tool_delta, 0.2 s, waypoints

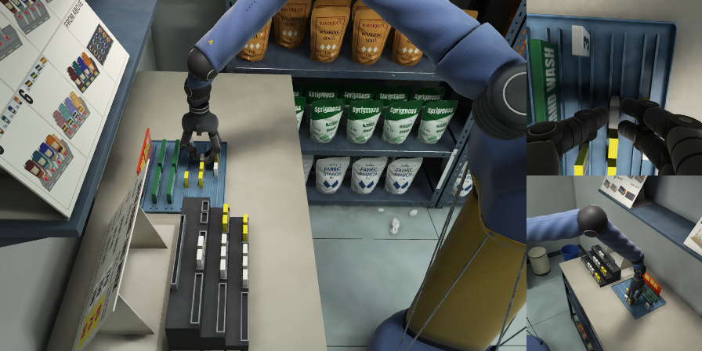R -154 981 1090, 0 100 0, 100 0 2, 11, tips 0 -18 177, 15 16 179, -15 16 179. Base. Camera 1037, 3 70 71, 100 -5 0

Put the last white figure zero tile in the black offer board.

R500500500500500500489t500503500i500495500m500496500 B500500500
